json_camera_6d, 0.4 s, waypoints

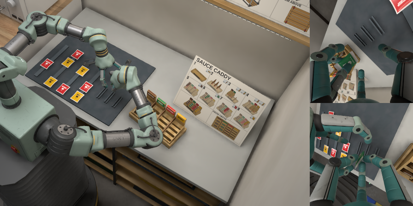R -194 -102 1710, -34 7 94, 57 81 15, 12, tips 0 -16 147, 10 8 146, -9 8 145. L -226 -123 1743, 14 73 67, -68 -42 60, 90, tips 0 53 147, 46 -27 147, -46 -27 146. Base. Camera 1575, 9 -54 -84
{"right": {"position": [-0.194, -0.102, 1.710], "rotation": [0.747, -0.584, 0.317, 0.570, 0.809, 0.146], "gripper": 0.012, "thumb": [0.000, -0.016, 0.147], "index": [0.010, 0.008, 0.146], "middle": [-0.009, 0.008, 0.145]}, "left": {"position": [-0.226, -0.123, 1.743], "rotation": [-0.715, 0.544, -0.439, -0.685, -0.417, 0.598], "gripper": 0.090, "thumb": [0.000, 0.053, 0.147], "index": [0.046, -0.027, 0.147], "middle": [-0.046, -0.027, 0.146]}, "base": [0.000, 0.000, 0.000]}

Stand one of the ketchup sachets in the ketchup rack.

{"right": {"position": [-0.156, -0.054, 1.679], "rotation": [0.440, -0.848, 0.296, 0.868, 0.486, 0.103], "gripper": 0.000, "thumb": [0.000, -0.011, 0.144], "index": [0.008, 0.004, 0.144], "middle": [-0.007, 0.004, 0.143]}, "left": {"position": [-0.318, -0.200, 1.828], "rotation": [-0.646, 0.594, -0.479, -0.760, -0.442, 0.476], "gripper": 0.090, "thumb": [0.000, 0.053, 0.147], "index": [0.045, -0.027, 0.147], "middle": [-0.046, -0.026, 0.146]}, "base": [0.000, 0.000, 0.001]}
